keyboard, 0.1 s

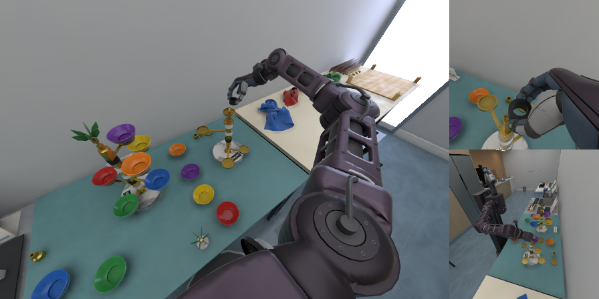R 36 327 546, -43 85 -31, -58 0 82, 27, tips 12 19 104, 20 58 106, 6 59 105, -8 36 47, -18 35 43. Base. Head -36 49. Camera 659, 0 76 65, 100 0 0

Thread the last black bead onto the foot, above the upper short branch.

> a1 f1 s1 x15
